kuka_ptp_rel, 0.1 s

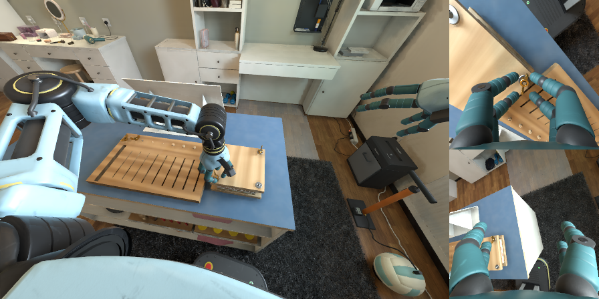R joints 101 68 -76 101 -85 77 -46, 554 -284 1092, 51 27 -82, -7 -93 -35, 112, tips 19 -66 131, 19 66 131, -19 66 131, -19 -66 131. L joints 104 46 -107 124 -86 79 -142, 374 127 888, 0 0 -100, -77 63 0, 16, tips 18 16 131, 19 -16 131, -19 -16 131, -19 16 131. Torso joints 629. Base. Head 17 50. Camera 127 22 1330, 62 19 -76, 29 -96 0

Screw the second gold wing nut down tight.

R: PTP_REL {A1 0.10, A2 -0.08, A3 0.05, A4 -0.10, A5 0.04, A6 0.13, A7 0.00}
L: PTP_REL {A1 0.85, A2 -0.12, A3 -0.64, A4 -0.05, A5 0.47, A6 -0.42, A7 12.25}
L: GRIP(16.4)
SET_torso({t1 -0.9})
